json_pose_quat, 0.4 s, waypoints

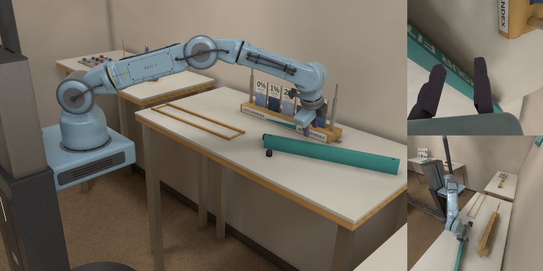R 622 -495 91, 37 7 -93, 93 3 37, 38. Base. Camera -458 -1183 616, 60 68 -41, 75 -66 0
{"arm": {"position": [0.622, -0.495, 0.091], "rotation": [0.110, 0.679, 0.709, 0.155], "gripper": 0.038}, "base": [0.000, 0.000, 0.000]}

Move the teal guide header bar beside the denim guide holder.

{"arm": {"position": [0.596, -0.505, 0.072], "rotation": [0.074, 0.567, 0.819, -0.047]}}
